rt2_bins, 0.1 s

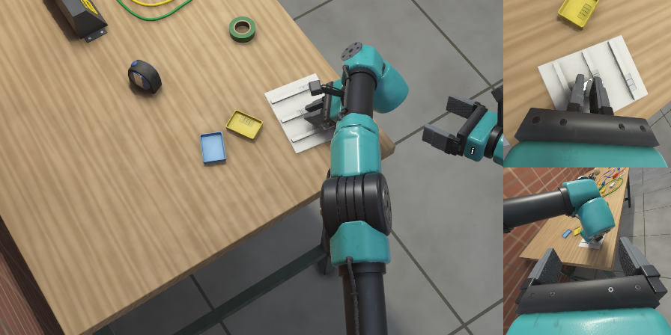R 535 -273 201, 88 44 -17, 39 -88 -26, 94. L 750 -125 32, 43 57 -70, 79 -61 -1, 13. Camera 0 426 1617, 40 -21 -89, -50 -87 -2

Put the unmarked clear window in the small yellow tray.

0 128 128 128 128 128 128 0 131 135 136 128 128 120 229
